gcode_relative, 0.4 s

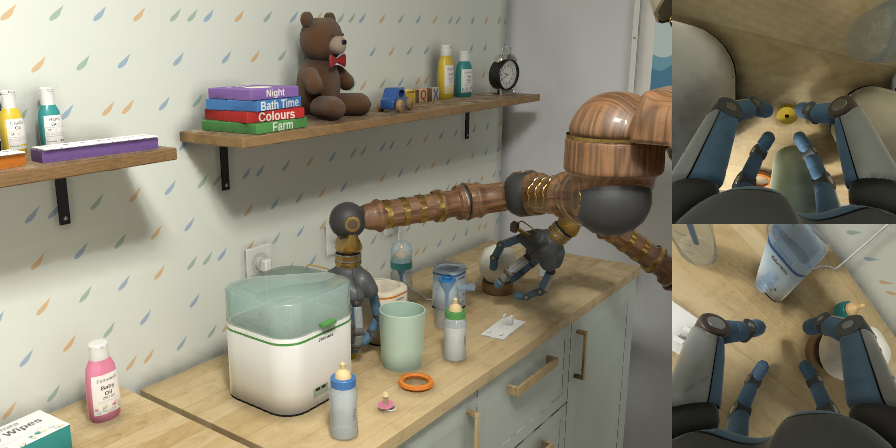R 626 -171 929, 62 25 -74, 28 -96 -9, 78, tips 0 -49 179, 49 0 179, 0 49 179, -49 0 179. L 646 359 893, 0 0 -100, 93 -37 0, 50, tips 0 35 179, 35 0 179, 0 -35 179, -35 0 179. Base. Camera -605 1354 1561, 77 -59 -24, -61 -79 -2

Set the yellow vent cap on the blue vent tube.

T1 G91 G1 X0.0 Y0.0 Z0.0 A0.0 B0.0 C0.0 S78.1
T2 G91 G1 X1.3 Y-2.4 Z-24.7 A0.0 B0.0 C0.0 S42.5
T2 M100 (thumb) 0.0 -4.1 0.0
T2 M100 (index) -5.5 0.0 0.1
T2 M100 (middle) 0.0 5.5 0.1
T2 M100 (ring) 5.5 0.0 0.1
